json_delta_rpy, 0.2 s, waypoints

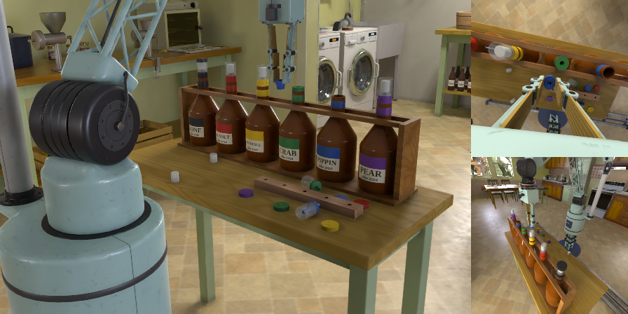R 838 211 328, 0 1 -100, 5 -100 -1, 31. Camera -404 -779 586, 68 66 -32, 69 -73 -3

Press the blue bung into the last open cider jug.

{"arm": {"position": {"x": 16.6, "y": -54.4, "z": 9.8}, "rotation": {"roll": -0.5, "pitch": -0.1, "yaw": -0.9}, "grip": 0.00}}
